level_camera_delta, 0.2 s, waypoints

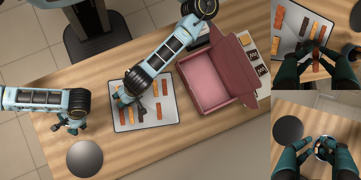R -230 968 3, -33 90 -29, -66 0 75, 17, tips 19 -17 131, 19 16 131, -19 16 131, -19 -16 131. L -27 968 97, -19 97 -15, -86 -24 -45, 15, tips 19 16 131, 19 -15 131, -19 -17 131, -19 16 132. Base. Camera 1060, 1 99 13, 100 -1 0

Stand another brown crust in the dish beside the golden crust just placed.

R501469501500500500501t500500500i500500500m500500500r500500500 L497487493515481515501t500500500i500500500m500501499r500498500 B500500500
